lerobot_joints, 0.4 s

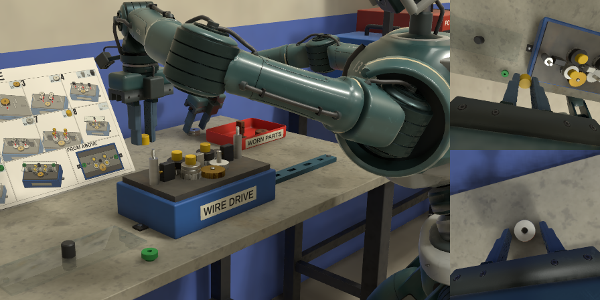R joints 89 48 -105 48 -93 53 30, 652 -514 25, 42 -19 -88, -43 -90 -1, 53. L joints 114 36 -101 89 109 -94 27, 489 170 194, 0 0 -100, -44 -90 0, 21. Torso joints 320. Base. Camera -4 1191 514, 30 -91 -29, -95 -31 0
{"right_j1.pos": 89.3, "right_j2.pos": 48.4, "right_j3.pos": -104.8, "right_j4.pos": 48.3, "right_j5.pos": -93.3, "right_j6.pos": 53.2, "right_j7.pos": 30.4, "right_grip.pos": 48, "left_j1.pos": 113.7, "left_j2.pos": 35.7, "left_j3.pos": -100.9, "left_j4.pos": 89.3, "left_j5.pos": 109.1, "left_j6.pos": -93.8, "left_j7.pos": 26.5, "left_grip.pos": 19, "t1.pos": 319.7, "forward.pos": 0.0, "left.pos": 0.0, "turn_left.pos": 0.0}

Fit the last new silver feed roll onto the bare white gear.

{"right_j1.pos": 88.9, "right_j2.pos": 48.5, "right_j3.pos": -105.1, "right_j4.pos": 48.8, "right_j5.pos": -94.0, "right_j6.pos": 52.3, "right_j7.pos": 31.3, "right_grip.pos": 24, "left_j1.pos": 113.7, "left_j2.pos": 35.7, "left_j3.pos": -100.9, "left_j4.pos": 89.3, "left_j5.pos": 109.1, "left_j6.pos": -93.9, "left_j7.pos": 26.5, "left_grip.pos": 8, "t1.pos": 319.6, "forward.pos": 0.0, "left.pos": 0.0, "turn_left.pos": 0.0}
